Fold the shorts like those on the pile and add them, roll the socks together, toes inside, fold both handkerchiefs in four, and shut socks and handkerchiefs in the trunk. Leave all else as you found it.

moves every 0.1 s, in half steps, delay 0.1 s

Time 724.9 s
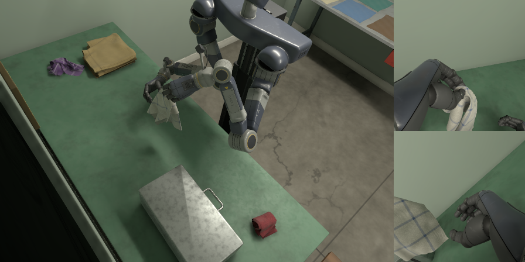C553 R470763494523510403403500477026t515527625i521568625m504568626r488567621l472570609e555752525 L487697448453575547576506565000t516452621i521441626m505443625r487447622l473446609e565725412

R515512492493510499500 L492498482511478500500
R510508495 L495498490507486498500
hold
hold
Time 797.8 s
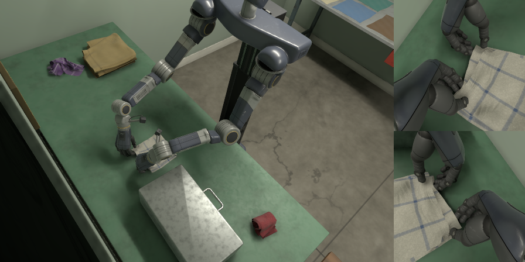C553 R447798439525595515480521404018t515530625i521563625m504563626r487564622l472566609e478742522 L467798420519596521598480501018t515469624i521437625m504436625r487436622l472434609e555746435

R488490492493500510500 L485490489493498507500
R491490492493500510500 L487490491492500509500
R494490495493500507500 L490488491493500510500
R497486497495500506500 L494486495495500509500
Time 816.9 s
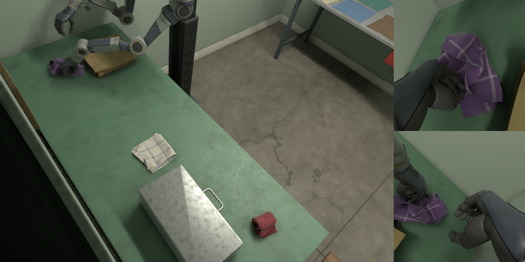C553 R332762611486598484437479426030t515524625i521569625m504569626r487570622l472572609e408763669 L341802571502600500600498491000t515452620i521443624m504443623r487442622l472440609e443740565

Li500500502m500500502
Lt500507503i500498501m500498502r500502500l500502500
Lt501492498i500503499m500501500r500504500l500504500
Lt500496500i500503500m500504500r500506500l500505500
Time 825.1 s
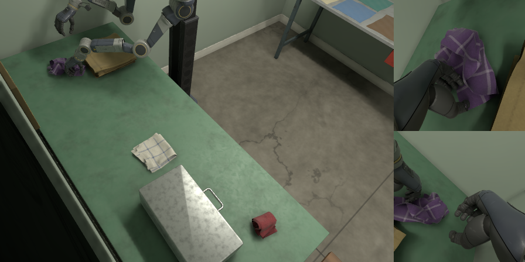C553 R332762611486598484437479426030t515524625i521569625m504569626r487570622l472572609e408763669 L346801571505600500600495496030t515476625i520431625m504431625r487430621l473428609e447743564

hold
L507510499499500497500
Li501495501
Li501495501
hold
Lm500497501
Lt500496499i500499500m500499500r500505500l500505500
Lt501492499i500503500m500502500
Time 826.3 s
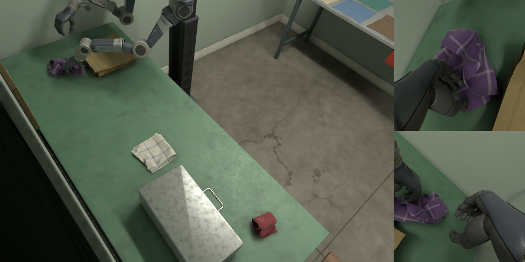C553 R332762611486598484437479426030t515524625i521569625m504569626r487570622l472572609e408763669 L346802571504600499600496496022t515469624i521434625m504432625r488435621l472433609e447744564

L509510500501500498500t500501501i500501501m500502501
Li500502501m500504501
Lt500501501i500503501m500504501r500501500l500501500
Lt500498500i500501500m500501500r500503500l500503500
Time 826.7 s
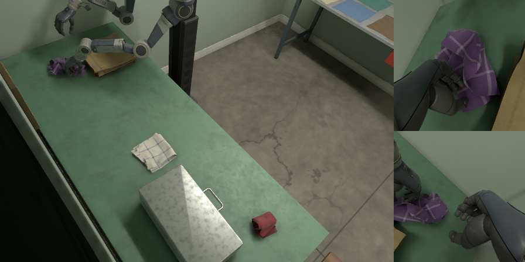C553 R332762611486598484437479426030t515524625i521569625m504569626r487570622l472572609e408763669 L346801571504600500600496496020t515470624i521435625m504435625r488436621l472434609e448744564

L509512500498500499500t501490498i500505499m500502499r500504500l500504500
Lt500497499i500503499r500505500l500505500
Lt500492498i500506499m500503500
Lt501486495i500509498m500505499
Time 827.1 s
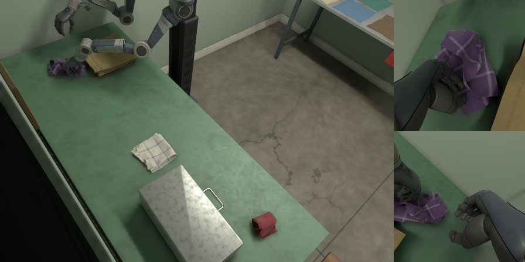C553 R332762611486598484437479426030t515524625i521569625m504569626r487570622l472572609e408763669 L346802571503600499600497496011t516464623i521439624m504437624r488441621l472439609e448744564

Lt503476490i500513496m500507498
L507508499501500498500t499507502i500496501m500498501
Lt500501501i500500501m500499501r500502500l500502500
L504508500t501493497i499505499m500502500
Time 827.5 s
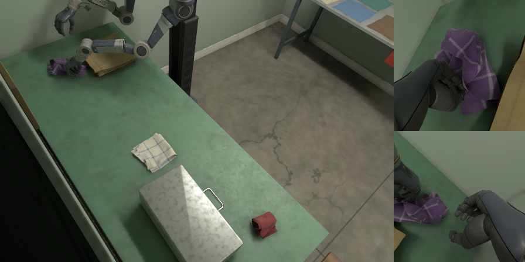C553 R332762611486598484437479426030t515524625i521569625m504569626r487570622l472572609e408763669 L346802571503600500600497496000t515457621i521444623m504442623r488442621l472440609e448745564

L504510500t502483493i499507498m500504499r500502500
Li500507497r500502500l500502500
Lt503483492i500509496m500503499
Lt504483492i500510496m500503499r500502500
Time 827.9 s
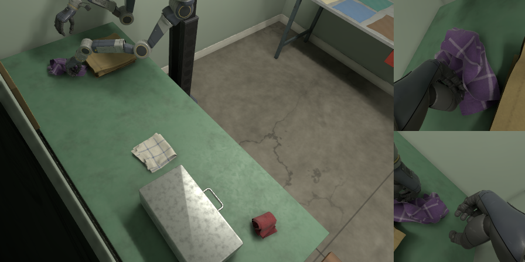C553 R332762611486598484437479426030t515524625i521569625m504569626r487570622l472572609e408763669 L346802571503600500600497496000t514453621i521446623m504445623r488445621l472443609e448744564

L507510499l500501500
Lt504483491i499511496m501503499l500501500
L506512501r500501500
Lm500503499
Lt504483491l501501500
hold
Li499512496m500503499
Lt504482491
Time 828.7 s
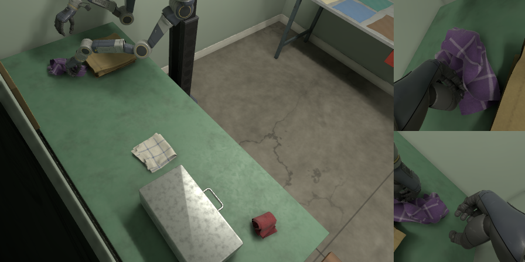C553 R332762611486598484437479426030t515524625i521569625m504569626r487570622l472572609e408763669 L346802571503600500600497496000t514452620i522446624m504447623r488447621l473445609e448744564

Lr500501500
Lm501504499l500501500
L504498500500500500500i498512495
L507496499499500497500t504481491r500501500
L507492499l500501500
L507484499i498512495m500505498r500501500
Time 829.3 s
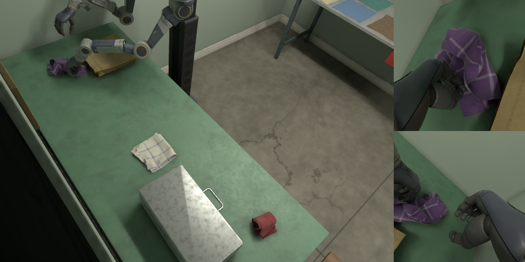C553 R332762611486598484437479426030t515524625i521569625m504569626r487570622l472572609e408763669 L347802571504600500600496496000t514450620i522446624m504446624r488448621l473446609e449745564

L505482498t501506505i499502501m500503501r500505500l500505500
hold
Lt502503503i500505500m500504500
Lt502497499i500506498r500497500l500497500
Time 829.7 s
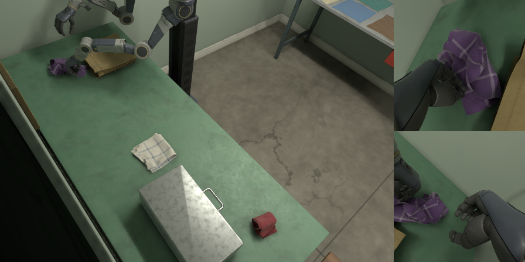C553 R332762611486598484437479426030t515524625i521569625m504569626r487570622l472572609e408763669 L347799571504600500600496496000t514454624i521445626m504447626r487453622l472450609e449745564

Lt502500499i500505498m500502499
hold
Lt501500499
Lt501499499m500502499
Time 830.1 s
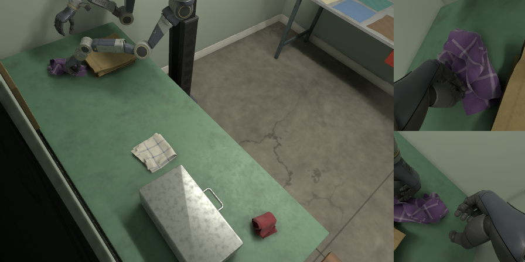C553 R332762611486598484437479426030t515524625i521569625m504569626r487570622l472572609e408763669 L347799571504600500600496496000t514454623i521447626m504448626r487449622l472447609e449745564

R503498497 L508492497499502502500i500503499
R504502491503500499500 L515474491500506504500t501503500i500500499m500499499r500498500l500498500
R505504485503498499500 L521460488502510505500t501509501i500495500m500494500r500493500l500495500
R506506483503498497500 L526456486501510507500t501512501i501491501m500493500l500491500
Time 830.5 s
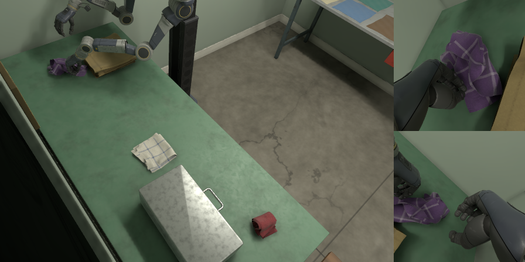C553 R332763610487598485436480425030t515524625i521569625m504569626r487570622l472572609e408763668 L349796569502600500600498493000t514455623i522446625m504448625r487448622l472446609e451746563

R507506481503498497500 L527456484501510507500i500494500m500494500r500493500
R507508479503498497500 L529462485501510507500t500507501i499495500m500495500r500494500l500494500
R509508476503498497500 L530464483501512507500t500505500i499497499m500495500r500495500l500495500
R511508472503498497500 L533468482502512505500t500503500l500497500
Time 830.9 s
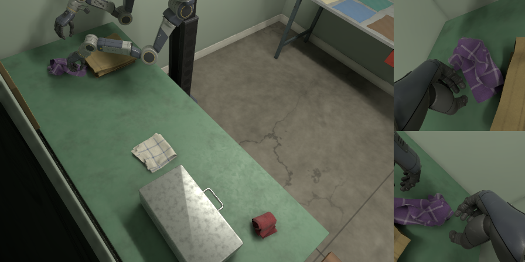C553 R333765605490599488437484424030t515524625i521569625m504569626r487570622l472572609e406763667 L354787566496600500599504485013t515467624i521438626m504439625r487439622l472437610e457749559

R512510468503498497500 L536468479502512505500t500502500i500498500m500497500r500497500l500497500
R514512465505498498500 L539468478502512505500
R515512463505498498500 L542468475503512508500t500502500i500498500r500498500
R516514461504496495500 L544472476503512508500i500499500m500499500
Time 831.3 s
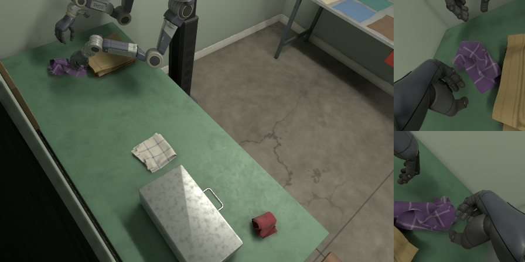C553 R335767598492599491438488422030t515524625i521569625m504569626r487570622l472572609e404762666 L361780562491600502597509476019t515470624i521436625m504436625r487435622l472433610e464752557

R517514459504496495500 L544474476502512505500t500502500i500498500m500498500r500498500l500498500
R516516461503498497500 L541476477502512505500i500499500
R514518465503498497500 L541478479502512505500t500502500i500498500m500498500r500498500l500498500
R513520466506498496500 L539482483502512505500
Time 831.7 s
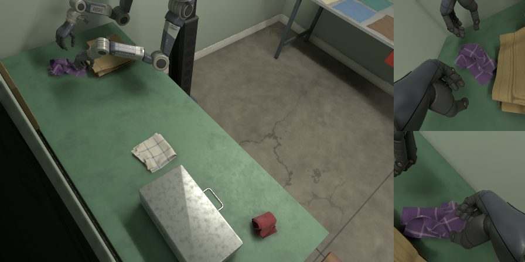C553 R338771589495600494440492421030t515524625i521569625m504569626r487570622l472572609e402761663 L370775556486599505594514468023t514472624i521434625m504434625r487433622l472432610e471755556

R512522470506498496500 L536484484502512505500
R512526475503498497500 L533488486502510505500
R510532478501498498500 L529488489501506503500
R511540481501498498500 L530490492502506501500
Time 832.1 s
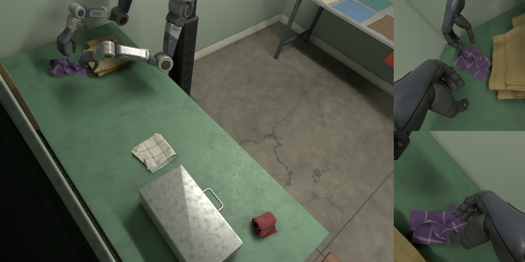C553 R341777583498600498441497420030t515524625i521569625m504569626r487570622l472572609e400760660 L377771553483598508590519461025t514473624i521433625m504433625r487433622l472431610e476756556

R509546484503498499500 L529492494501506503500
R509548484503498497500 L527494495501506503500
R508542488 L522494495501506503500
R503522495
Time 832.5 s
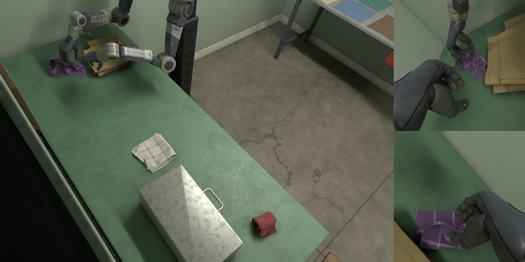C553 R343787579500600500442500419030t515524625i521569625m504569626r487570622l472572609e401760660 L383770551481598509588521457025t514473624i521433625m504433625r487433622l472431610e479758557

hold
hold
hold
hold
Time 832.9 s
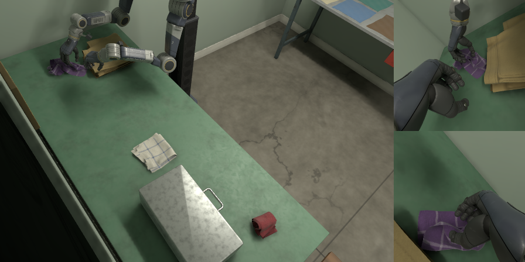C553 R342789579500600500442500419030t515524625i521569625m504569626r487570622l472572609e402761660 L384770551481598509587521456025t514473624i521433625m504433625r487433622l472431610e480758557

hold
R501498503 L501500503
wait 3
R505508498
R506518496502500501500
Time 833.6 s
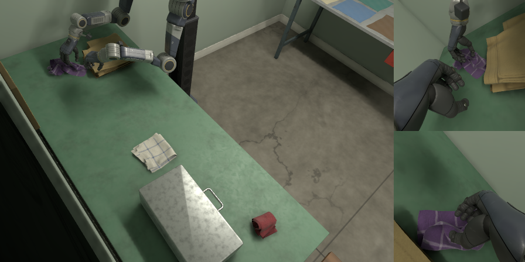C553 R342789579500600500442500419030t515524625i521569625m504569626r487570622l472572609e402761660 L384770551481598509587521456025t514473624i521433625m504433625r487433622l472431610e480758557

R508524497
R505524498
R504524500
R502522501
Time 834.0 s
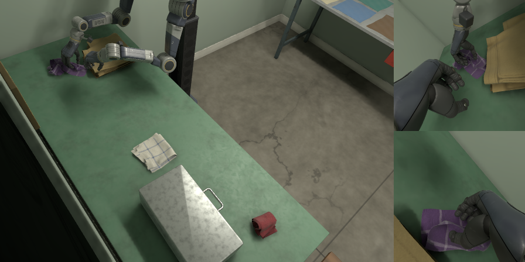C553 R343794578500600501442500419030t515524625i521569625m504569626r487570622l472572609e403761660 L384770551481598509587521456025t514473624i521433625m504433625r487433622l472431610e480758557

R502522501
R502520501
R501512503
R501504503
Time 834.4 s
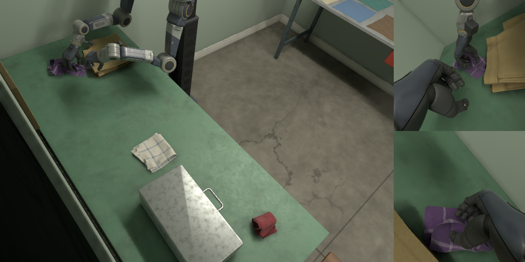C553 R344799578500600501442500419030t515524625i521569625m504569626r487570622l472572609e405762660 L384770551481598509587521456025t514473624i521433625m504433625r487433622l472431610e480758557

hold
hold
Rt500503500i500497500m500497500r500497500l500496500
Rt500506499i500498500m500498499r500494500l500494500
Rt500503500i500497500m500497500r500497500l500497500
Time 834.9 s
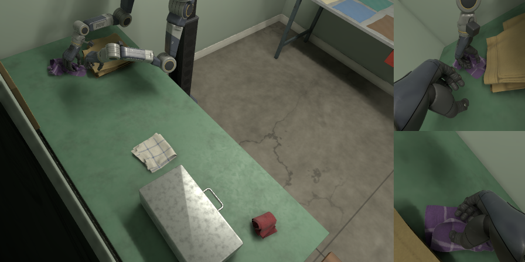C553 R343799578500600501442500419029t515525625i521569625m504569626r487569622l472571609e405762660 L384770551481598509587521456025t514473624i521433625m504433625r487433622l472431610e480758557

Rt500506499i500497500m500498500r500495500l500495500
Rt500502500m500497500r500498500l500498500
Rt500504499m500499499r500496500l501496500
Rt501510498i500494499m500497499r500497500l501497500
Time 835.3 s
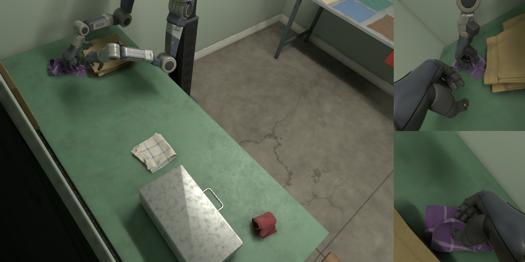C553 R343799578500600501442500419019t515531624i521565625m504565625r487563622l472565609e405762660 L384770551481598509587521456025t514473624i521433625m504433625r487433622l472431610e480758557

Rt500501500i500499500m500499500r500497500l500497500
Rt500505499i500496499m500498500r500498500l500498500
Rt499496501i500501500m500501500
Rt500506498i500496499m500499499r500498500l500499500
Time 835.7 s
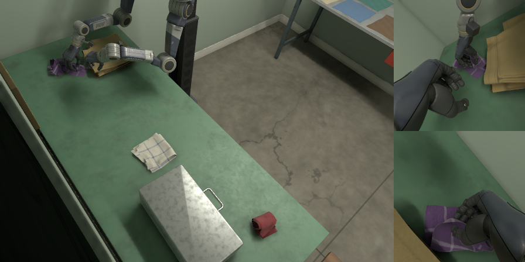C553 R343799578500600501442500419011t515536623i521561625m504563625r487560622l472562609e405762660 L384770551481598509587521456025t514473624i521433625m504433625r487433622l472431610e480758557

Rt500497502i500499501m500498501r500501500l500501500
Rt500502500i500499500m500499500r500499500l500499500
Rt501509497i500496498m500497499r500499500l500498500
Rt502519493i499491497m500495498r500497500l500497500
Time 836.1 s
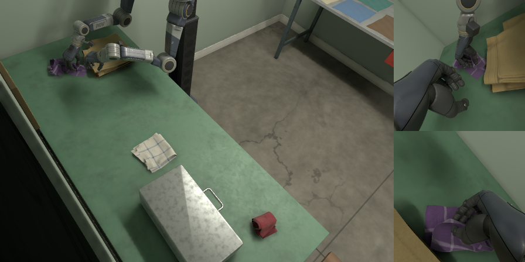C553 R343799578500600501442500419009t515537624i521559625m504562625r487559622l472561609e405762660 L384770551481598509587521456025t514473624i521433625m504433625r487433622l472431610e480758557

Rt502520491i499490496m500494498
Rt502517492i499490497m500495499
Rt503516492i500489496m500496499r500499500l500499500
Ri500488496r500499500
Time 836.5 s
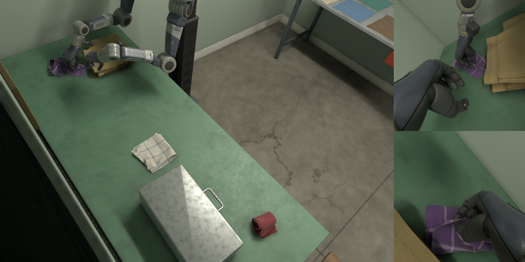C553 R343799578500600501442500419000t515547620i520557624m504557623r487557622l472559609e405762660 L384770551481598509587521456025t514473624i521433625m504433625r487433622l472431610e480758557

Rt503516492i499487495m501496498r500498500l500498500
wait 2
Ri500486495r500499500l500499500
hold
Rm500495499
Rt503516492
Rr500499500l500499500
R502496501t503517492i498486494m500495498
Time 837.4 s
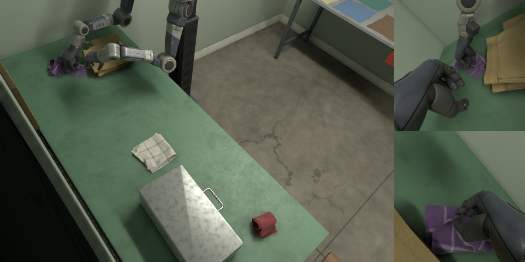C553 R343799578500600501442500419000t516548620i522557625m504556624r487554622l472556609e405762660 L384770551481598509587521456025t514473624i521433625m504433625r487433622l472431610e480758557

R503484499
R502472496
R502466496i499485494r500499500
R502464496
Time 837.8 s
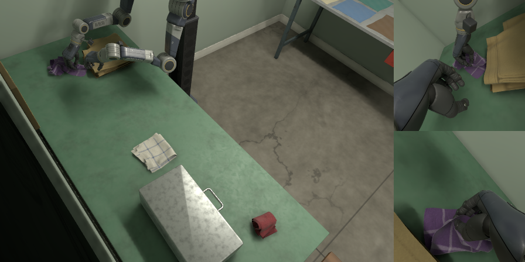C553 R344795578500600501442500419000t515549620i521557625m504556624r487553622l472555609e404762660 L384770551481598509587521456025t514473624i521433625m504433625r487433622l472431610e480758557

R502464496498500499500t503517491m500494497l500499500
R503466495
R503466495
R503466493
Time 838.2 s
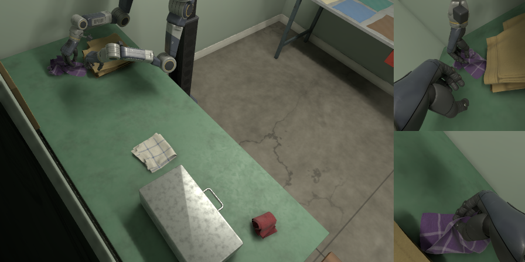C553 R344788576500600500442500419000t515549620i521557625m504556624r487552622l472554609e402761659 L384770551481598509587521456025t514473624i521433625m504433625r487433622l472431610e480758557

R503466493
R503466493
R503466493
R506468492
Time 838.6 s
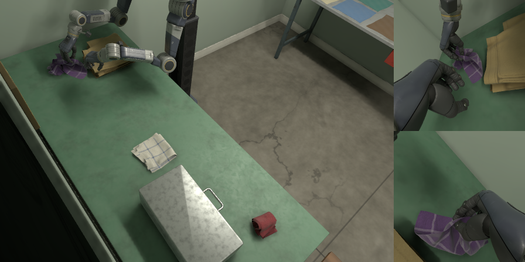C553 R344781575500600500442500419000t515549620i521557625m504556624r487552622l472554609e399759656 L384770551481598509587521456025t514473624i521433625m504433625r487433622l472431610e480758557

R504466491
R504468491e477488492
R504480495
hold
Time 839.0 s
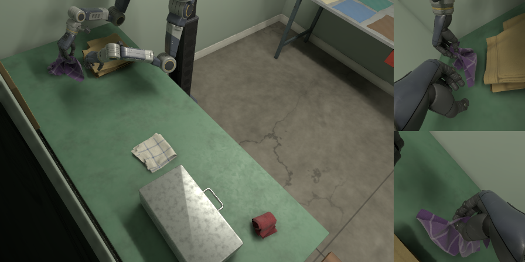C553 R345774572500600500442500419000t515549620i521557625m504556624r487552622l472554609e396757654 L384770551481598509587521456025t514473624i521433625m504433625r487433622l472431610e480758557

hold
hold
hold
hold
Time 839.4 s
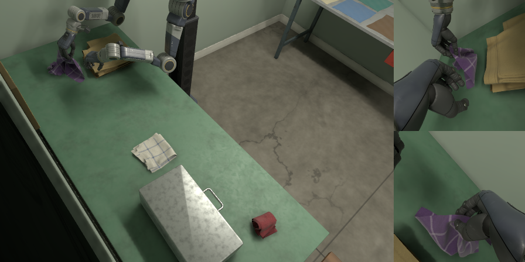C553 R345774573500600500442500419000t515549620i521557625m504556624r487552622l472554609e395757654 L384770551481598509587521456025t514473624i521433625m504433625r487433622l472431610e480758557

hold
hold
hold
hold
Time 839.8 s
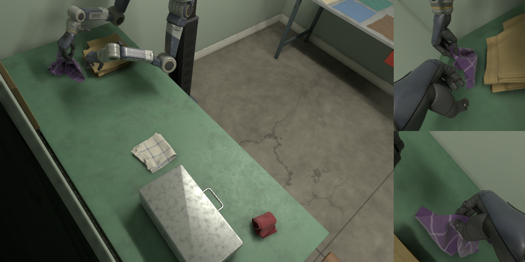C553 R345774573500600500442500419000t515549620i521557625m504556624r487552622l472554609e395757654 L384770551481598509587521456025t514473624i521433625m504433625r487433622l472431610e480758557

hold
hold
hold
R502480496 L509496495507494499500
R503462493 L515492491513488500500
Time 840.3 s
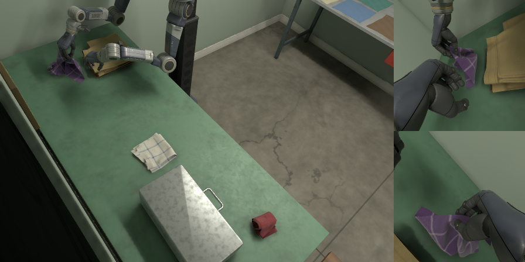C553 R345774573500600500442500419000t515549620i521557625m504556624r487552622l472554609e395757654 L384770551481598509587521456025t514473624i521433625m504433625r487433622l472431610e480758557

R504454491499500502500 L518488491515486500500
R504456491 L518488491515486500500
R504456491 L518488489515486500500
R504458491497500501500 L518488491514486498500
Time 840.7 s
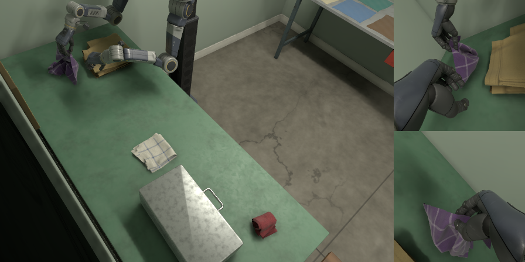C553 R345766571499600500442499419000t515549620i521557625m504556624r487552622l472554609e391754651 L387768549480596518591525467025t514473624i521433625m504433625r487433622l472431610e482759558

R504458491 L516486490514486498500
R506456492 L513486491515486500500
R506456492 L513488491515486500500
R505456494499500502500 L514486489515486500500
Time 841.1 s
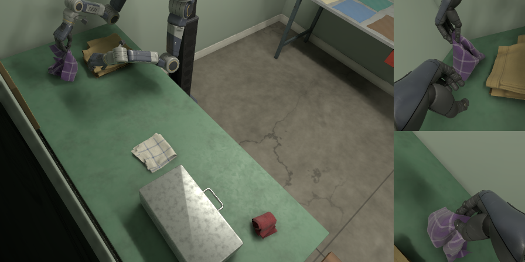C553 R346756568499600498442498419000t515549620i521557625m504556624r487552622l472554609e388751648 L390765547478594527594528480025t514473624i521433625m504433625r487433622l472431610e484760560

R507456494 L514486489515486500500
R507456494497500501500 L511486490516486499500
R507456494 L511486490518484499500
R506456496497500501500 L511484490520482500500
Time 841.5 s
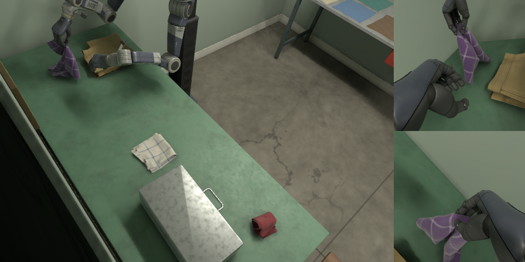C553 R347747566498600497442497419000t515549620i521557625m504556624r487552622l472554609e385747644 L392762545475590535596529494025t514473624i521433625m504433625r487433622l472431610e485761561

R506456496 L511484490522480499500
R507456494497500501500 L511484490522480499500
R509456495497500503500 L512484488522480499500
R508456497 L511484490522480499500
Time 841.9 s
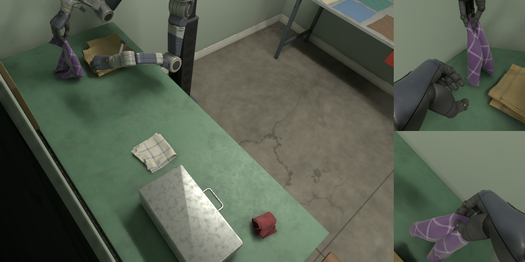C553 R348738565497600496442495419000t515549620i521557625m504556624r487552622l472554609e382742641 L394759543469584545595528513025t514473624i521433625m504433625r487433622l472431610e486762563

R506456496499500502500 L510482492520480500500
R506456496499500502500 L510482492520480500500
R507456494497500501500 L510484492522482499500
R507456494497500501500 L510484492522482499500
